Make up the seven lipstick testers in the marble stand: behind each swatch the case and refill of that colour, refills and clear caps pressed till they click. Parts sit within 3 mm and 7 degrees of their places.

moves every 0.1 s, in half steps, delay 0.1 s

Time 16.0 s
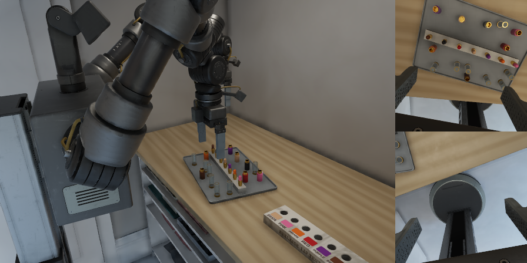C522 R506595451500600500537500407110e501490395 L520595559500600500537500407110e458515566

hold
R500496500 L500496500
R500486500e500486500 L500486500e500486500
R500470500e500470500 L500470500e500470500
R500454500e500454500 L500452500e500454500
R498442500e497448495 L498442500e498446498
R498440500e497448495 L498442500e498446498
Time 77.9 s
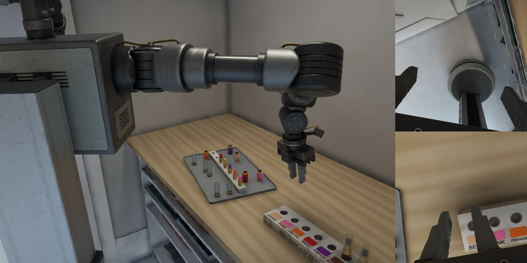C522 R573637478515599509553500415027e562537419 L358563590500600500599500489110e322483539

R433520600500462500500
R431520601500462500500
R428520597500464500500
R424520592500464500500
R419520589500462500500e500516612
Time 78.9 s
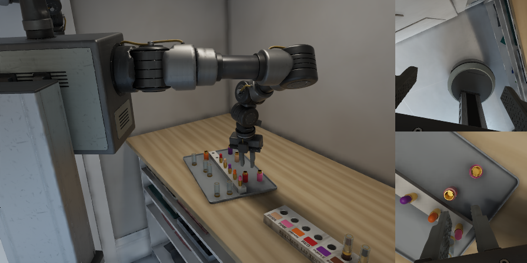C522 R539647522507598516592500461027e565545468 L357563590500600500599500489110e322483539

R437512556500462500500
R454508540500466502500
R474504522500476500500
R490500508
hold
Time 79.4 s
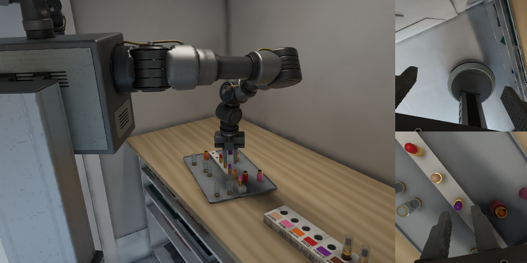C522 R526649534502599517599500487027e560549484 L357563590500600500599500489110e322483539

hold
hold
R501510506
R502524511e493506515
R500536510
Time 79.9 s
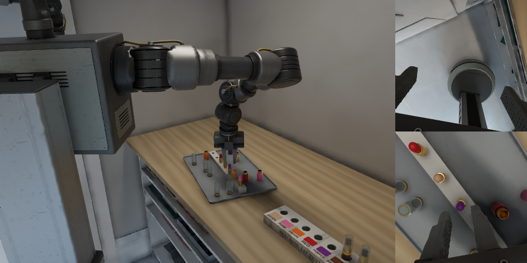C522 R526650534503598517599500488027e560549484 L357563590500600500599500489110e322483539

R501540506
R500536500
R500528498
R500516500
R500508500
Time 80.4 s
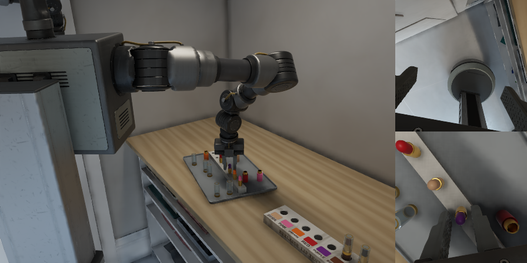C522 R526658536502599517599500488027e558553487 L357563590500600500599500489110e322483539

hold
R500500500
R500500500500500500473
hold
hold
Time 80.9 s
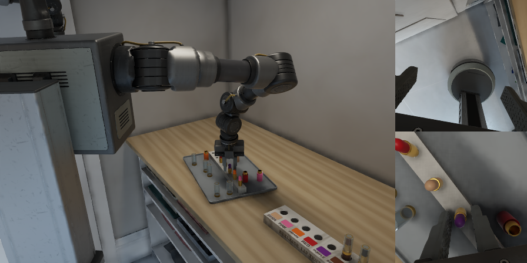C522 R526659536503599517599500488022e558553487 L357563590500600500599500489110e322483539

hold
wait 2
R500474500
R500446502
R501412516502506500500
R502402535500514500500
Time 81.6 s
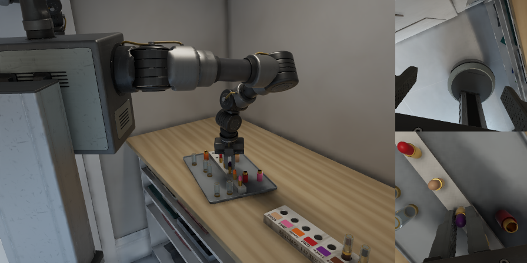C522 R526655536502598517599500488014e559551486 L357563590500600500599500489110e322483539

R506416568500518500500e487460538
R508446599498518500500e471468568
R511482620498518500500
R511504630500518500500
R512520626500518500500
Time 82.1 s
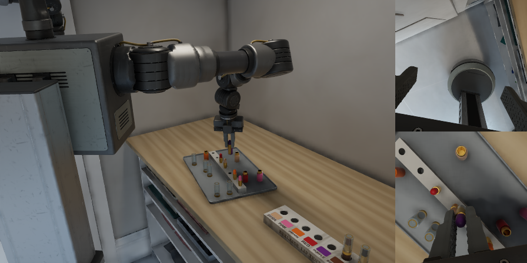C522 R527639552504599517597500476014e555544496 L357563590500600500599500489110e322483539

R512524624502518500500
R511524618502518498500
R511522608502518498500e420518585
R508518589500518498500e425518568
R506510566500516498500e438514550
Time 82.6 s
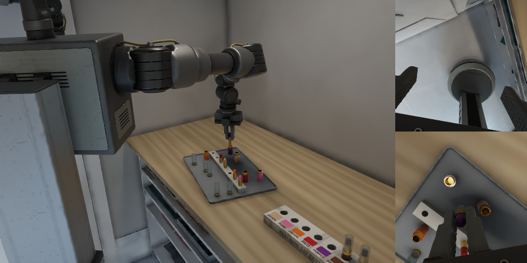C522 R530644580506599516592500462014e539548516 L357562590500600500599500489110e322483539

R502506535e465514526
Re486502510
R502502498500502500500
R502500498
hold
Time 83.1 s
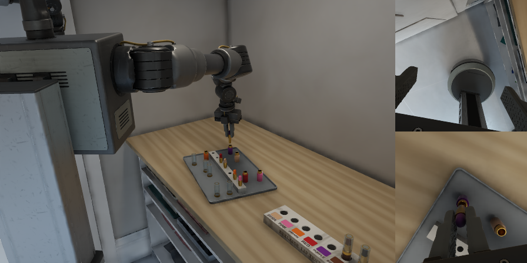C522 R531645589508599515589500455014e531550524 L357563590500600500599500489110e322483539

hold
R500506500
R500512500
R500518500
R500520500
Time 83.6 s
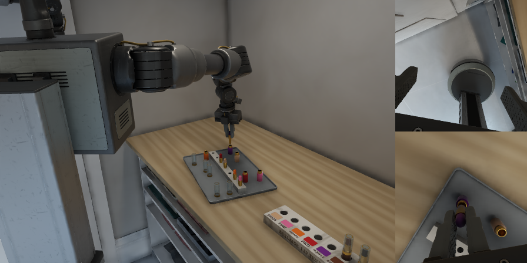C522 R531646589508599515589500454014e530551524 L357563590500600500599500489110e322483539

R500526500
R500530500
R500530500
R500524500
R500524500
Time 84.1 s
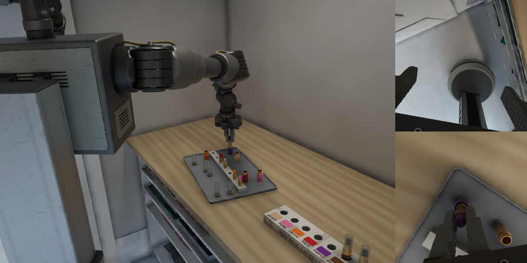C522 R531652589508599515589500455014e528555525 L357563590500600500599500489110e322483539

R500524500
R500522498
R500526498
R500528498
R502526498
